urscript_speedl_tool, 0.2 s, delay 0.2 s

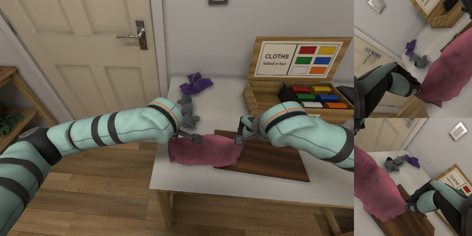R 194 418 302, 0 100 0, 3 0 100, 0, tips 11 34 105, 18 42 105, 5 42 105. L -13 417 316, 0 100 0, -10 0 -99, 0, tips 12 -31 105, 18 -41 105, 7 -42 105. Base. Head 5 38. Camera 564, -1 73 68, 100 1 0

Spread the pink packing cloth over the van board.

speedl(in_tool([0.003, 0.000, -0.001, 0.00, 0.00, 0.00]), a=5) # right
rq_move(255) # right
set_thumb([0.000, 0.000, 0.000]) # right
set_index([0.000, 0.000, 0.000]) # right
set_middle([0.000, 0.000, 0.000]) # right
speedl(in_tool([0.000, 0.000, 0.000, 0.00, 0.00, 0.00]), a=5) # left
rq_move(255) # left
set_thumb([0.000, 0.000, 0.000]) # left
set_index([0.000, 0.000, 0.000]) # left
set_middle([0.000, 0.000, 0.000]) # left
set_base([0.000, 0.000, 0.00])
set_head([0.00, 0.00])
